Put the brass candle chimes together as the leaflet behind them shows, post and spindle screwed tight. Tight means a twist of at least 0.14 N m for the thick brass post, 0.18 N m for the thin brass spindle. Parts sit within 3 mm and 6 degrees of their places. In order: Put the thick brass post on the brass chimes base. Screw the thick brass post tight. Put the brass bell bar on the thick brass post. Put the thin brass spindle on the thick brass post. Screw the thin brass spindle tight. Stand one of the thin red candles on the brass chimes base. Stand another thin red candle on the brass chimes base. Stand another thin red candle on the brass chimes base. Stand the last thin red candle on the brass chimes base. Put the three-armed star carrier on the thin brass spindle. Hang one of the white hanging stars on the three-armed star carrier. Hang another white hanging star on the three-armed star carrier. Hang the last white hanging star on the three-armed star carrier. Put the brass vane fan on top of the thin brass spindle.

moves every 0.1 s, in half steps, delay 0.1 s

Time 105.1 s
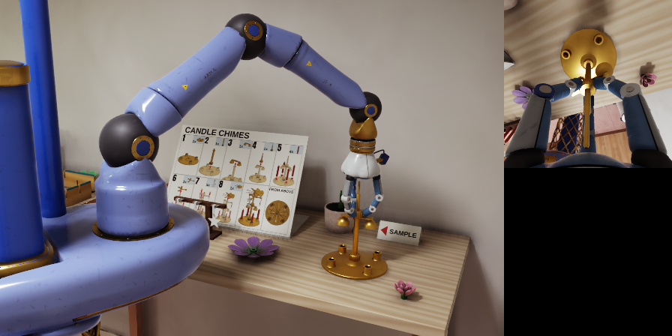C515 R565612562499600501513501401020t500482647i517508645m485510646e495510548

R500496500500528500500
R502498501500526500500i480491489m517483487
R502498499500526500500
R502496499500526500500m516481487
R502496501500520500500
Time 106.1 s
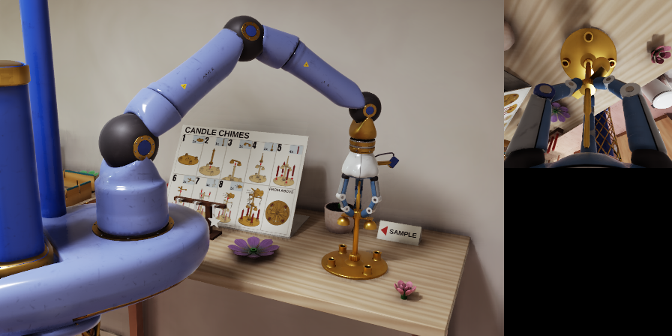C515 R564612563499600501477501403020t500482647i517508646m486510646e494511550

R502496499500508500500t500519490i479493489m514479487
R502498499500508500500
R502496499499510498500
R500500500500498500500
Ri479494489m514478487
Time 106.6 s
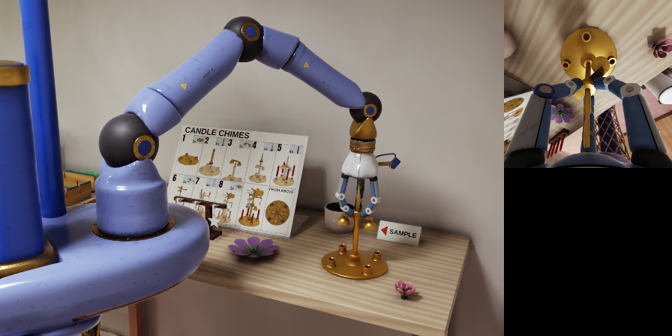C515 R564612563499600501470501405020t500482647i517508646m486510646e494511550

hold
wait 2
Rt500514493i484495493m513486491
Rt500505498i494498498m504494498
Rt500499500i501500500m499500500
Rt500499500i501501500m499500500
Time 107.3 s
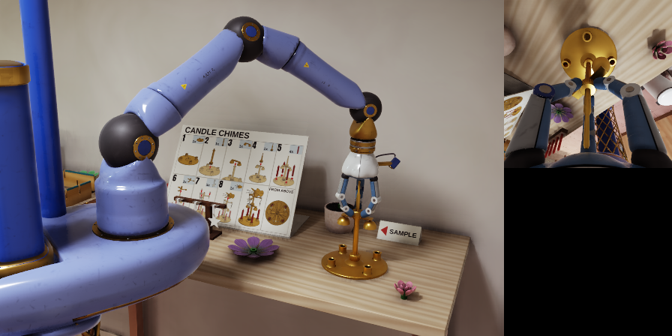C515 R564612563499600501473501404022t500480647i518508646m485511646e494511550

Rt500498500i501501500m498500500
Rt500498500i501502500m498500500
Rt500494500i505503500m494502500
Rt500495499i505504500m493502499
Ri503502500m495501500
hold
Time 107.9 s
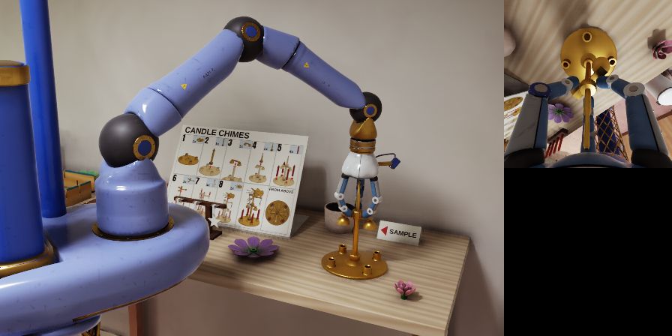C515 R564612563499600501472501404035t500474647i522512646m479513646e494511550

R500496500
R500480500
R499458498
R499430498
R496412501
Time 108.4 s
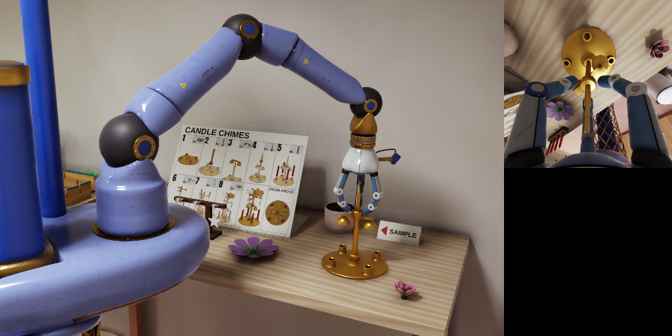C515 R564606562499600501472501404036t500474646i523512646m477513646e492507549

R480412504
R459428504500498500500i500501500
R430464505498494501500
R406498508499492502500
R396518509498492501500
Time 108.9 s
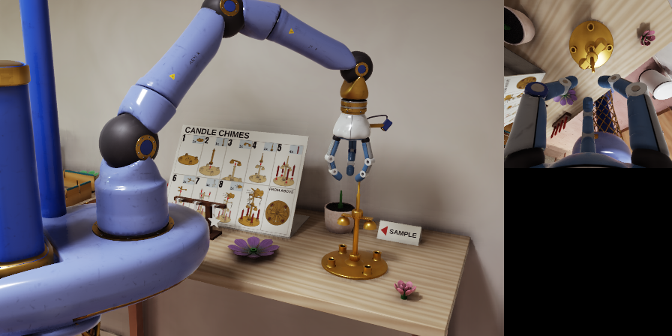C515 R553589564500600501475501403036t500474646i523513646m477513646e478494546

R394524509498492501500
R396526509499492502500
R396526509501492502500
R396526509500490500500
R396526509498490501500
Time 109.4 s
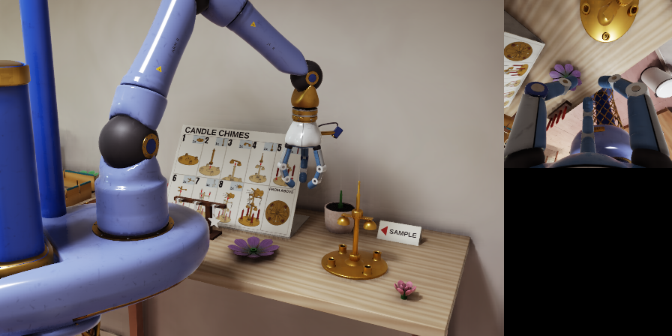C515 R525596566500600501483501402036t500474646i523513646m477513646e462484541

R397526511499492502500
R397526511499492502500
R396526509500492500500
R396526509500492500500
R398526508498492501500
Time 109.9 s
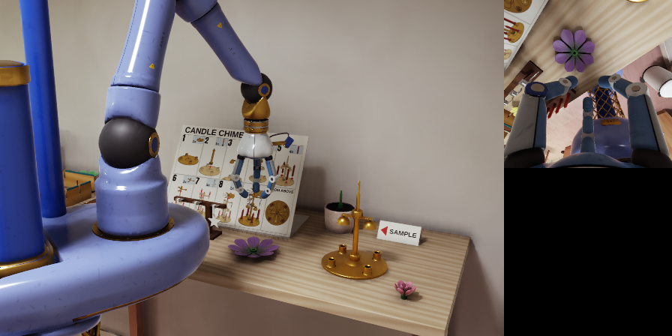C515 R496603569501600501491501400036t500474646i523513646m477513646e451480536

R398526508499492502500
R398528508501492502500
R402530509500492500500
R412532508500494500500
R429534507501496502500
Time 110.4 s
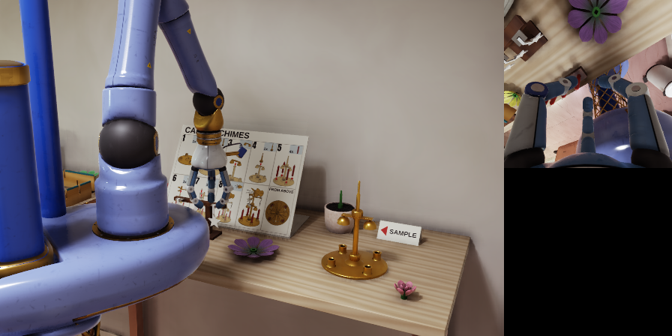C515 R469611572501600500498500400036t500474646i523513646m477513646e442480538

R457528503
R480520502
R494512500
hold
R500500500
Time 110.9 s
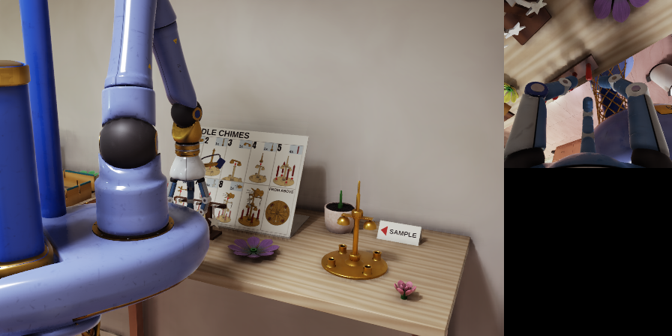C515 R461618572500600500499500400036t500474646i523513646m477513646e441482542

hold
R500500500
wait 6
R504512499500498500500t500504500i497498500m504498500
R506526498
R504536499t500504500m504498500
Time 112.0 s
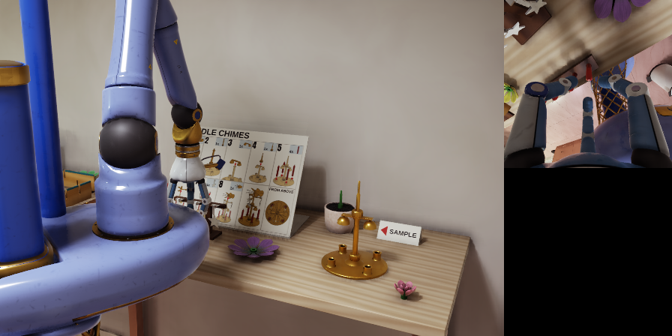C515 R461619572500600500500500400033t500475646i522513646m479512647e442483545

R502540499t500501500m502499499
R501534498500498500500t500506498i492495497m509495496
R502524499t500501500i499500500m501499500
Rt500506498i493496497m507496497
R500502500t500498501i502501502m496502502
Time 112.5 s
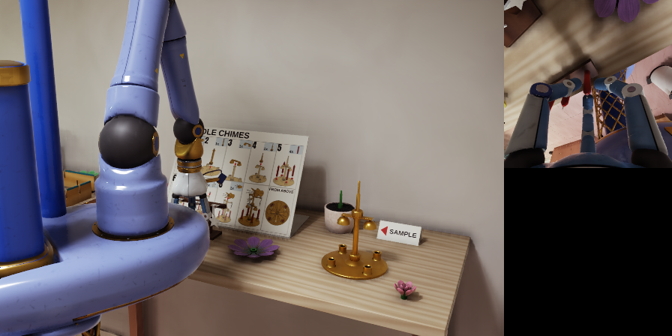C515 R462628572500600500501500400021t500480645i516510645m485509645e447488552

hold
R499500498
Rt500501501i499500501m500500501
Rt500504500i496498500m503498500
Rt500504500i495497500m504498500
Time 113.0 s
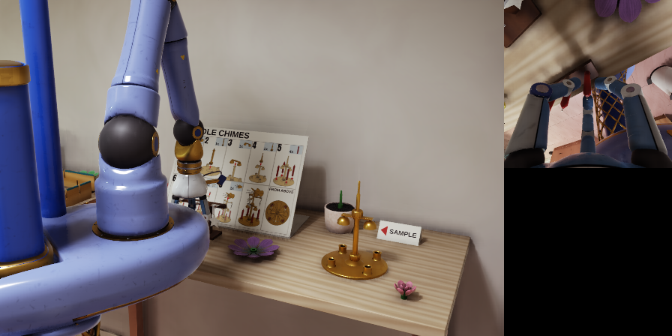C515 R462628572500600500501500400024t500480646i517510647m483510646e447488552

Rt500505500i495497500m504498500
Rt500504500i495497500m504498500
Rt500504500i495497499m504498500
Rt500504500i495497500m504498500
Rt500504500i495497500m504498500
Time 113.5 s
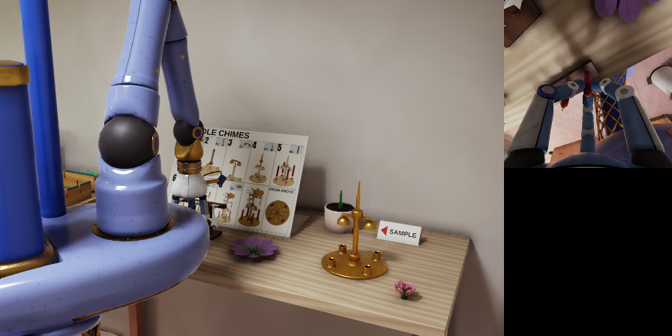C515 R462628572500600500501500400010t500486646i510506647m488507647e447488552

Rt500502499i497498498m503498498
Rt500504497i493496495m507496496
Rt500508495i489494492m511494493
hold
hold
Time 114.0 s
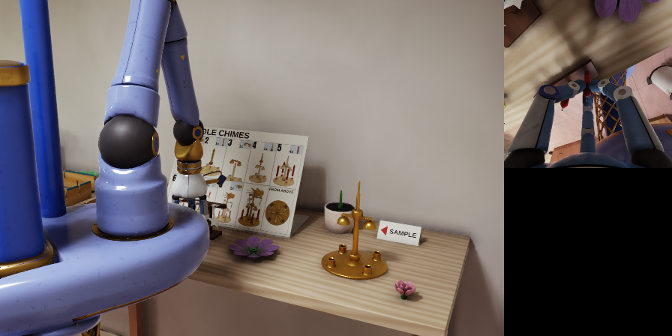C515 R462628572500600500501500400007t500487646i509505646m489506646e447488552

hold
R500478500
R502454501500502500500
R511430503500504500500
R528418508500508500500
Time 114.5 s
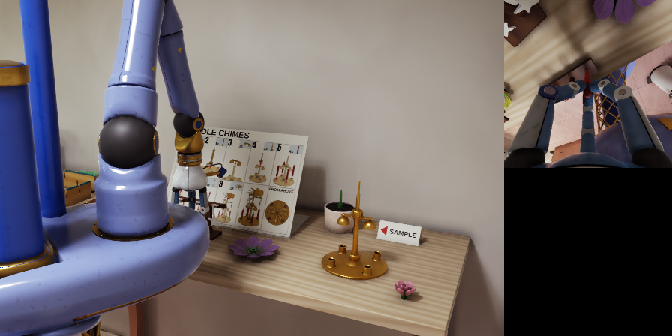C515 R463619572500600500499500400007t500487646i509505646m489506646e442483544

R553422517500514500500
R578436524499518498500
R594454528498518499500
R601468530498520501500
R606476530500520500500
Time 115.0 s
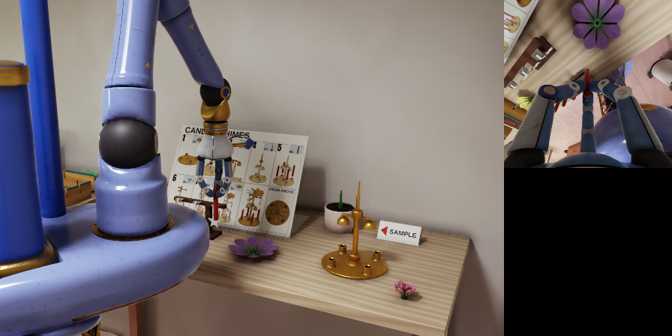C515 R483603578499600500484500401007t500487646i509505646m489506646e445480539

R608480525499520498500
R606480520499518498500i491494494
R607480515501520498500
R609480508501520498500
R609480502501518498500
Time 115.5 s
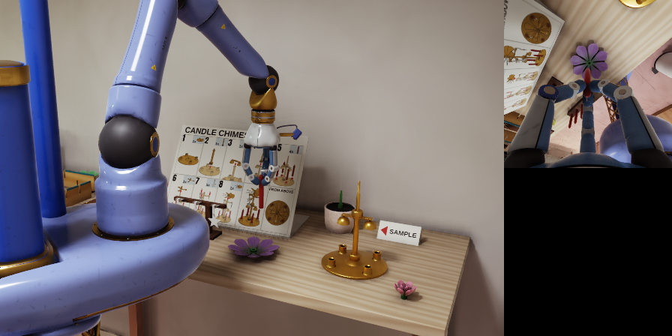C515 R513598583500600500466500406007t500487646i509505646m490506646e456487549

R608482498502518499500
R608482492500520500500
R609480486499520498500
R607480480501520498500
R606480476501520498500
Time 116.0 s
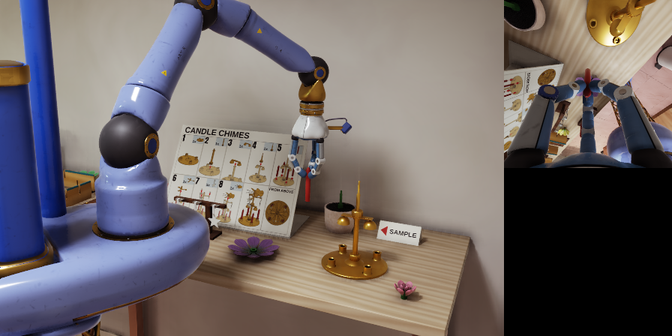C515 R542593580500600499450499414007t500487646i509505646m490506646e472497554

R606482470501520498500
R603488467502518499500
R602498463502518499500
R594526465499520498500
R580556469499520498500
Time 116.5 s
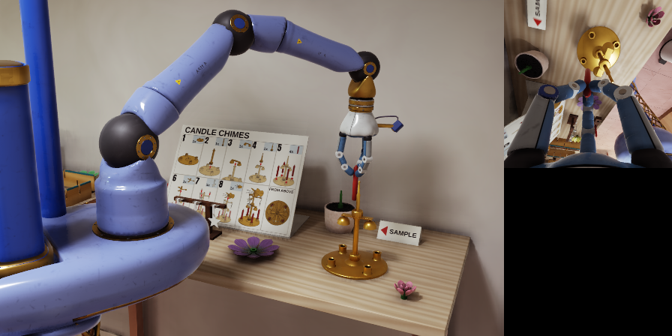C515 R569592571499600499435499424007t500487646i509505646m490506646e492511553

R558582478501520498500m509494495
R540596486501518498500
R521594494501512498500
R511584496501506498500
R502560499
